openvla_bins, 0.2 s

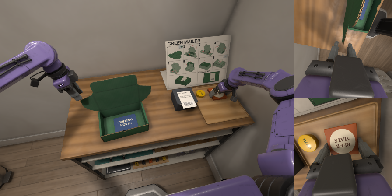R 451 -24 880, -4 39 92, 99 -12 9, 89. L -305 -15 616, 18 61 77, 28 72 -63, 30. Base. Head -12 52. Camera 1478, 0 -62 -79

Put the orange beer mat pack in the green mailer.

128 118 115 129 128 128 230 128 128 128 128 128 128 81 128 128 128 128 128
